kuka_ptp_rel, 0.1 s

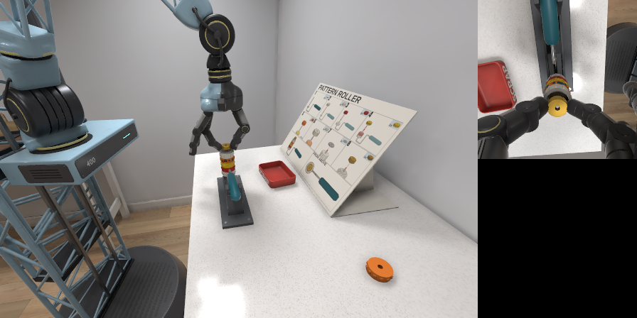R joints 26 17 29 124 -12 42 -173, 568 -1 151, 0 0 -100, -100 -6 0, 21, tips 0 -23 175, 30 94 176, 0 21 178, -30 94 176. Torso joints 545. Base. Camera 649 -580 404, -7 88 -47, 100 5 -6

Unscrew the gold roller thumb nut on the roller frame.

PTP_REL {A1 -0.03, A2 -0.01, A3 -0.07, A4 0.00, A5 0.03, A6 0.00, A7 0.19}
GRIP(7.0)
SET_thumb({thumb_x 0.0, thumb_y -5.1, thumb_z 2.0})
SET_middle({middle_x 0.0, middle_y 7.6, middle_z 3.1})
